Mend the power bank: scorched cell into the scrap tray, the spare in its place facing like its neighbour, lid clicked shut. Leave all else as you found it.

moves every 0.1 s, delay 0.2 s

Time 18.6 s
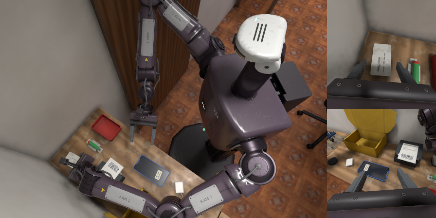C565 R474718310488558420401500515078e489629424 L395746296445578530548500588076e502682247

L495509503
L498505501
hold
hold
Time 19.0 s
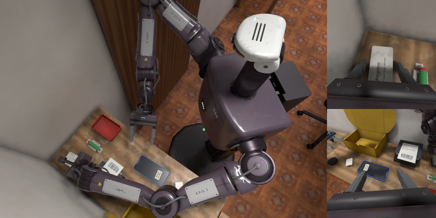C565 R474718311488558420401500515078e489629424 L391751297445578530548500588076e500683253

L502499500500500500460
L502499500500500500460
L501499500500500500460
hold
L502499500
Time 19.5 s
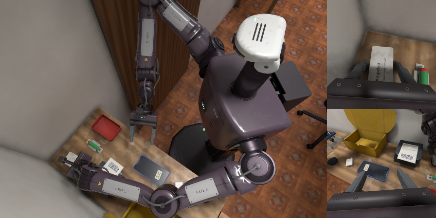C565 R474718310488558420401500515078e489629424 L391751297445578530548500588076e500682254

L502499499500500500460
L502499499500500500460
L502499499500500500490
L502499500500500500490
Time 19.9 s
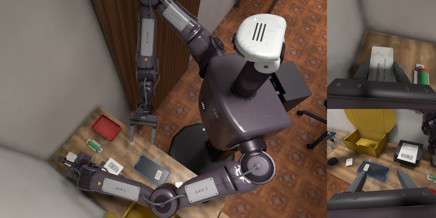C565 R474718310488558420401500515078e489629425 L391751297445578530548500588057e500682254

L502499500500500500490
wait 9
L503488500
L506477501501502501500
L515471504504507502500
L526471506506511503500
L532474507507514504500
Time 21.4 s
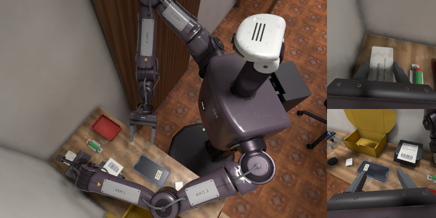C565 R474718311488558420401500515078e489629425 L394743299446577534552499585057e501681248

L534478508507515504500
L534479509508516504500
L534479510508516504500
L535479509508516504500
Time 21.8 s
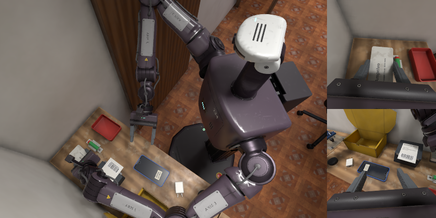C565 R474718310488558420401500515078e489629425 L408733302451569553570494572057e510682233

L535478509508516504500
L535479509508516504500
L535478509508516504500
L536478508508516504500
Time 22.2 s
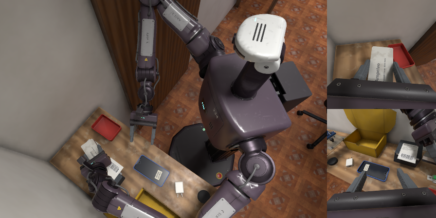C565 R474718310488558420401500515078e489629425 L423724305462559571585491552057e518682224

L536479508508516503500
L536479508508515503500
L536479508508515504500
L538481507508516504500
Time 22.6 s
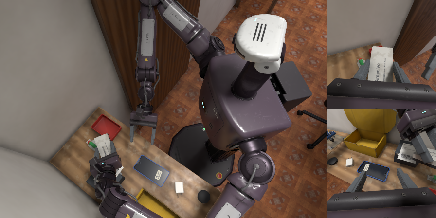C565 R474718310488558420401500515078e489629424 L438715309478549585595491530057e524682219

L540484505508516504500
L543488503508516504500
L544492501508515504500
L541496499507514504500
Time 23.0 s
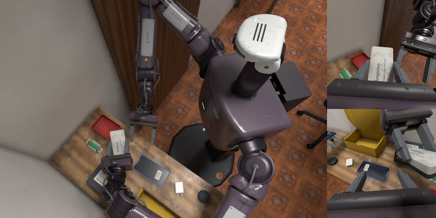C565 R474718310488558420401500515078e489629424 L456708310497537593600495506057e530682214

L537499498506512503500
L528500498505509502500
L519500499503506501500
L511500500502503500500
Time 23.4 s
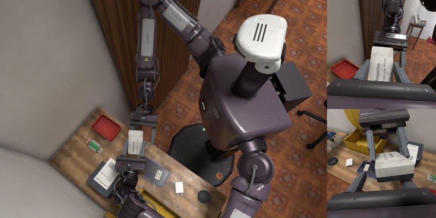C565 R474718310488558420401500515078e489629424 L471707309512529595599500488057e536682211

hold
hold
hold
hold
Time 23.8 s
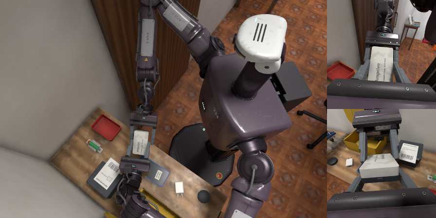C565 R474718310488558420401500515078e489629424 L474708309514527595599500485057e537682211

hold
L500499501
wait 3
L502503503
L503507505
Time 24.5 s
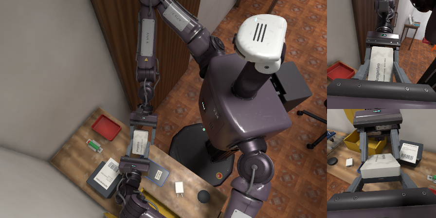C565 R474718310488558420401500515078e489629424 L473708309514527595599500485057e536682211

L503507505
L502505503
L502502502
hold
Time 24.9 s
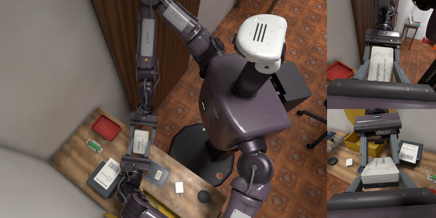C565 R474718310488558420401500515078e489629424 L474710311514527595599500485057e536683211

hold
R501499500500500500460 L501499500501500500500
R501500500500500500460
R501500501500500500460
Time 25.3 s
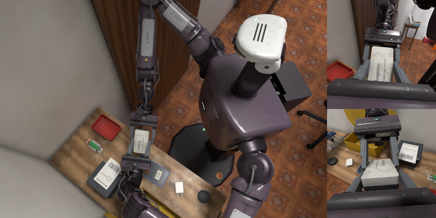C565 R474718310488558420401500515078e489629424 L474711311514527595599500485057e536683211

R501499501500500500460 L501500501
R501499501500500500460
R501499500500500500490
R501499500500500500490
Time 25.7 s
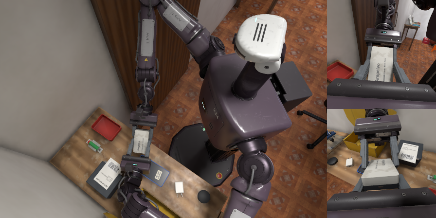C565 R474718310488558420401500515058e489629424 L474711311514526595599500485057e536684211

R501499500500500500490
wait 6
R502498500
hold
hold
L501495497
L500490494
L500487492
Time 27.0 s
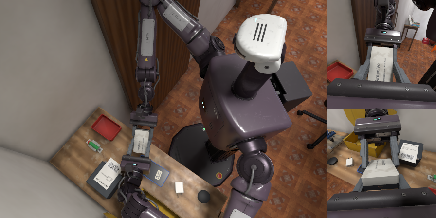C565 R474717310488558420401500515058e489628424 L474710311514526595599500485057e536683211

L500486491
L500487493
R501499501 L500490494
L501494497
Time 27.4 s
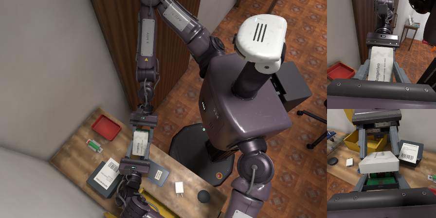C565 R474718310488559420401500515058e489628424 L474705307514527595599500485057e537681210

hold
hold
hold
L484499502496493499500
L466499503493487497500
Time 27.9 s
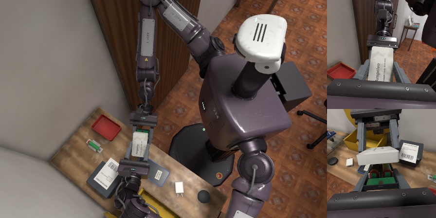C565 R474718310488559420401500515058e489628424 L474704306514526595599500485057e538680210

L461500503492485496500
L461502502492484496500
L461506500492484497500
L461511499492484497500
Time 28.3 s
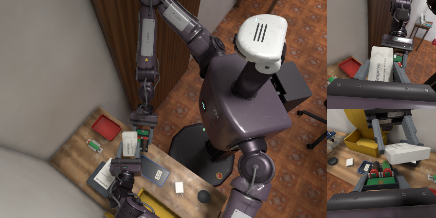C565 R474718310488559420401500515058e489628424 L459704307498536593600495504057e532680212

L461517497492484496500
L461521495492484496500
L461524494492484496500
L461527494492484496500
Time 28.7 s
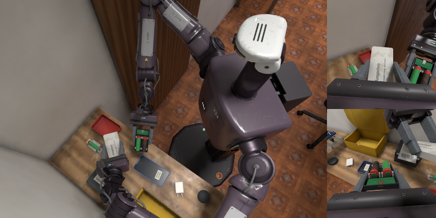C565 R474718310488559420401500515058e489628424 L441710306479547586595491528057e525680217

L462527493492484497500
L462527492491484497500
L462527492491484496500
L462528492492484496500
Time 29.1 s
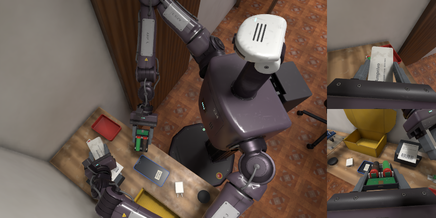C565 R474718310488559420401500515058e489628424 L423722304463559572585490551057e517681224

L462528492492484497500
L463527492492485497500
L463526492491485496500
L465526492491484496500
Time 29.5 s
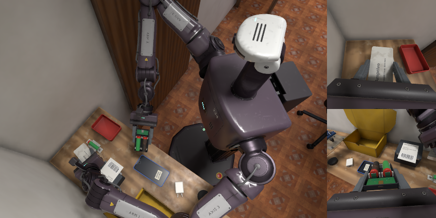C565 R474718310488559420401500515058e489628424 L405735301452569554570493571057e507681236

L470526493493486497500
L478526494495490498500
L490521496497495500500
L499516498498498501517
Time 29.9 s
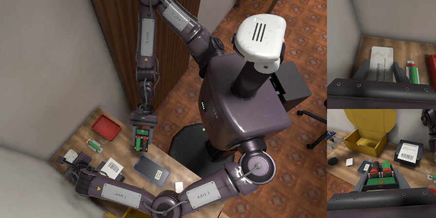C565 R474718311488559420401500515058e489628424 L390747298447577535553498584057e498680255

L502509498
L503503500
hold
hold
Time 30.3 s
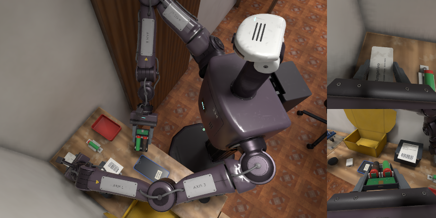C565 R474718310488559420401500515058e489628424 L388753297446578532551500586057e498682259

L502498499
hold
hold
hold
